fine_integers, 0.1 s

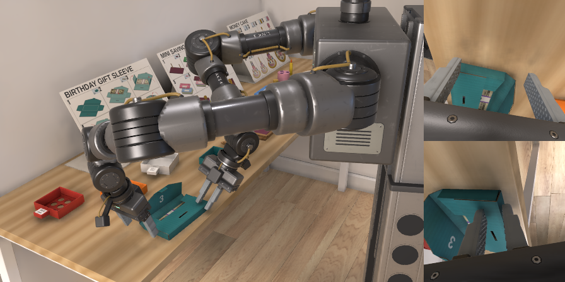R 402 46 28, 47 21 -86, -84 40 -36, 21. L 535 196 41, -17 -32 -93, 91 -42 -2, 82. Base. Camera 147 1102 736, 19 -88 -43, -98 -19 -4
40176,4639,2778,-14769,21511,-1325,2132,53480,19551,4100,24566,15734,-4758,8154,0,0,0

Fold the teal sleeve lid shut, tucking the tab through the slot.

40052,4602,2093,-14832,21655,-1121,1975,57711,17223,6363,25663,16421,-3420,6315,-5,0,0
